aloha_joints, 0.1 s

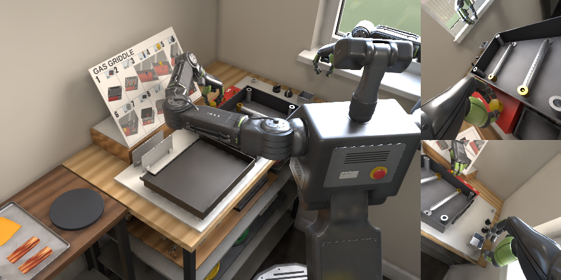R joints 109 41 -101 91 101 -55 5, 553 -116 1083, 0 0 -100, 70 71 0, 22, tips 15 28 124, 23 65 126, 7 66 125, -10 40 66, -21 39 59. L joints 81 57 -79 70 117 -73 -66, 543 322 975, 3 0 -100, -28 96 -1, 22, tips 16 -27 124, 24 -65 126, 6 -63 125, -10 -42 56, -22 -42 51. Torso joints 430. Base. Camera -820 523 1929, 76 -11 -64, -12 -99 2
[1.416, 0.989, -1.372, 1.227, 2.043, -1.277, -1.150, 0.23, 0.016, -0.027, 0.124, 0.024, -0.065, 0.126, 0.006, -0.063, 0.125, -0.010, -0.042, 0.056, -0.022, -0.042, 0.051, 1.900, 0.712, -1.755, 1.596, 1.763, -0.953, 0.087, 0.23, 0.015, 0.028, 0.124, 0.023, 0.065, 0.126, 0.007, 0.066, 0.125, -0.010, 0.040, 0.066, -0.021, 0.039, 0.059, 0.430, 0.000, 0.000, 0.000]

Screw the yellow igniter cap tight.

[1.412, 1.012, -1.373, 1.264, 2.031, -1.245, -1.099, 0.08, 0.016, -0.033, 0.123, 0.023, -0.060, 0.125, 0.006, -0.060, 0.124, -0.010, -0.042, 0.056, -0.021, -0.041, 0.051, 1.901, 0.712, -1.755, 1.597, 1.763, -0.953, 0.088, 0.23, 0.015, 0.028, 0.124, 0.023, 0.065, 0.126, 0.007, 0.066, 0.125, -0.010, 0.040, 0.066, -0.021, 0.039, 0.059, 0.430, 0.000, 0.000, 0.000]
